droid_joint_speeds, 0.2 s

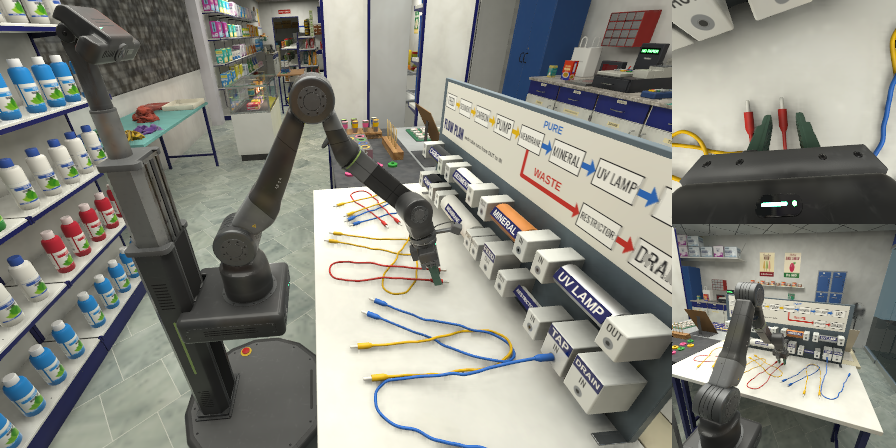R joints 1 40 93 -9 28 19, 610 -86 27, 34 -8 -94, -22 -98 0, 34. Torso joints 387. Base. Camera 305 -789 635, 4 86 -51, 100 -7 -5

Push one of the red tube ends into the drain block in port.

[-0.01, 0.09, 0.11, -0.18, -0.25, 0.20, 0.69, 0.000, 0.000, 0.000, 0.00]
